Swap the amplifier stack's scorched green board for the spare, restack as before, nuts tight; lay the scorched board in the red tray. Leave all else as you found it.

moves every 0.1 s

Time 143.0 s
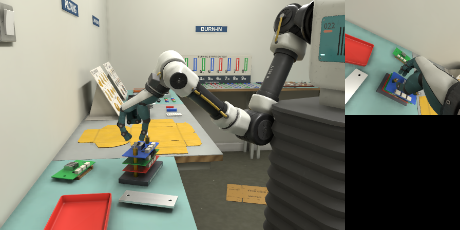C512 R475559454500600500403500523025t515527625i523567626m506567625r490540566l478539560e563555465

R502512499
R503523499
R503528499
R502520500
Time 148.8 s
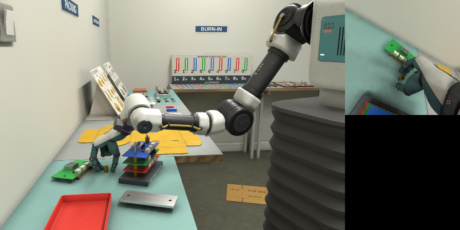C512 R449591472500600501403500523029t515526624i525572624m506568625r490541563l478540557e551552483

Rt500501500i499496501m500499500
Rr500500502l500500501
R501497499i500498500l500500501
R501493499i500499500l501499502
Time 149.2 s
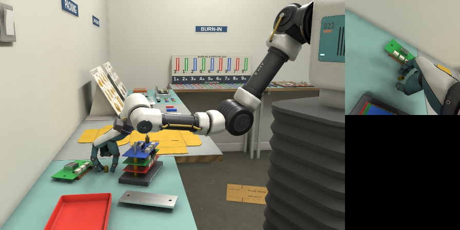C512 R449591472500600501403500523025t515527624i524568625m506567625r490540566l478540558e551552483

R501485499
R501475500
R502467500
R504459501
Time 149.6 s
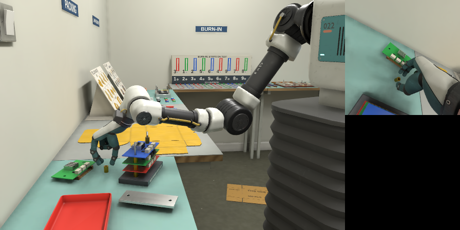C512 R450584472500600501403500523025t515527624i524567625m506567625r490540566l479539560e550551484

R508453501
R514449503
R523451505
R533460509
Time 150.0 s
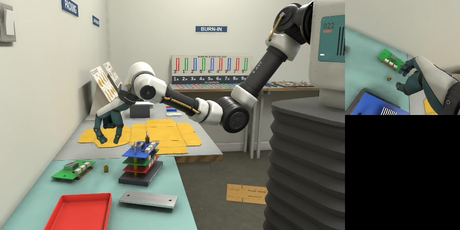C512 R454566473500600500403500523025t515527624i524567625m506567625r490540566l479539560e549551486

R542473511
R548485513
R551494513
R547499512
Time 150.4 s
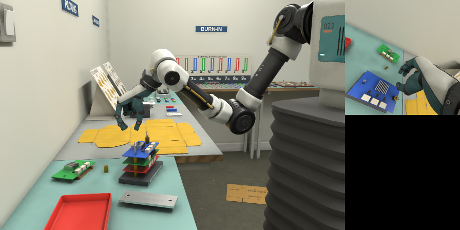C512 R471558478500600501403499523025t515527624i524567625m506567625r490540566l479539560e557555496

R539503510
R526502506
R513501503
R504500500499500500500
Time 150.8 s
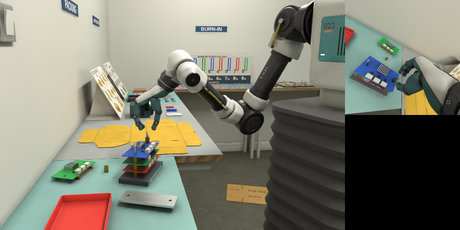C512 R482559481500600500403500523025t515527624i524567625m506567625r490540566l479539560e565557503

hold
hold
R500511498501501500500
R500522497
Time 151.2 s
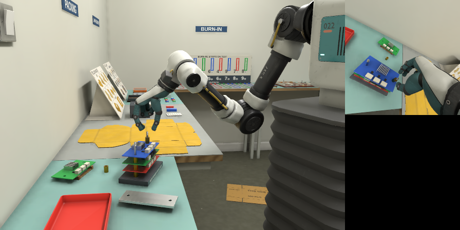C512 R482561481500600500403500523025t515527624i524567625m506567625r490540566l479539560e566557504

R501526497
R500519499500500500500
R501511500
hold
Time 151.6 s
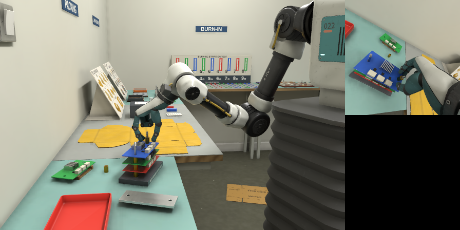C512 R482569481500600500403500524025t515527624i524567625m506567625r490540566l479539560e571559502

R501499499
hold
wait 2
Rt500504500i500495500m500495500
hold
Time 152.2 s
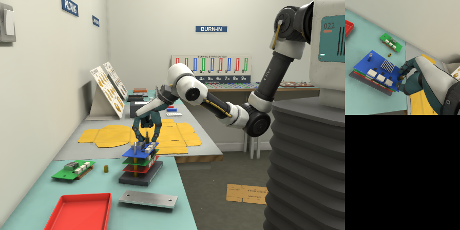C512 R482569481500600500403500524023t515528624i524566625m506566626r490540566l479539560e571559502

Rt500504500i500495500m500495500
Rt500504500i500495500m500495500
Rt500504500i500495500m500495500
Rt500504500i500495500m500494500
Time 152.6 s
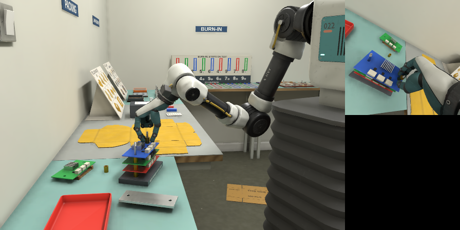C512 R482569481500600500403500524011t515533624i524559626m506559626r490540566l479539560e571559502

Rt500504500i500494500m500494500
Rt500499500i500498500m500497500
Rt500504499i499498499m500498499r500500499l500500499
Rt501508497i499497498m500498497r500500497l500500497
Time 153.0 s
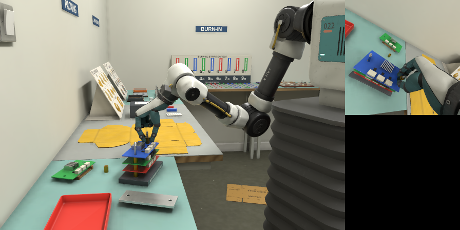C512 R482569481500600500403500524007t515534625i524557626m506556626r490540566l479539560e571559502

R501498499m500498498
R501491499t501508498i499495499m500496499r500500497l501500497
R501484499t500505499m500496499r500500497
R500477499t500504500i499496499l500500498
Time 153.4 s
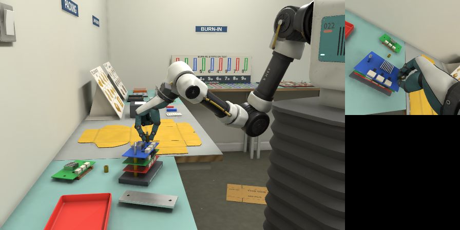C512 R482567481500600500403500524005t515536624i524556626m506556626r491540562l479539556e570558502

R500477499t501505499r499501498l500501498
R501483499m500497499
R501492499m500498499l500501499
hold
